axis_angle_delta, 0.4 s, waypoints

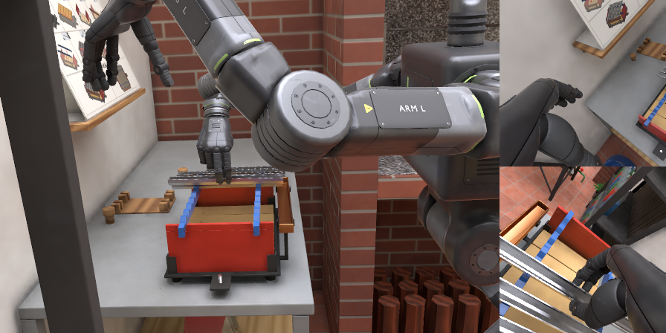R 467 -146 996, 0 -6 -100, 0 100 -6, 16, tips 15 28 124, 24 59 125, 5 59 125, -11 43 56, -22 42 51. L 561 157 1268, -11 -16 -98, -90 43 3, 96, tips 15 12 123, 21 -106 124, 4 -106 125, -13 -107 122, -28 -104 102. Base. Camera 351 899 1364, 5 -95 -31, -100 -4 -5

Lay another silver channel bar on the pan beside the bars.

right position: 0.0 -0.2 -0.1; rotation: -0.85 -0.52 -0.05 0.2; gripper: 0.1; thumb: 0.3 2.9 -1.1; index: -0.2 -1.4 -0.6; middle: 0.0 -1.4 -0.6; ring: 0.0 0.0 0.0; little: 0.1 -0.1 0.1
left position: 0.0 0.0 0.0; rotation: 0.95 -0.29 -0.05 0.1
base: 0.0 0.0 0.0
